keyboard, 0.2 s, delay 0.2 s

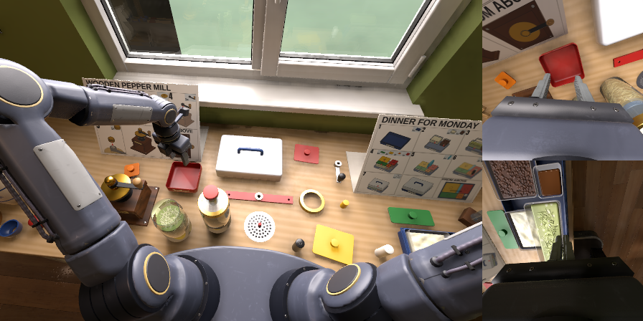R 590 666 60, 0 100 5, -9 5 -99, 2. L -214 665 439, 0 100 -1, 86 -1 -50, 48. Base. Head 5 57. Camera 798, 0 84 54, 100 0 0

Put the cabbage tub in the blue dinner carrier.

R> f1 x2 L> a47 f6 w7 e1
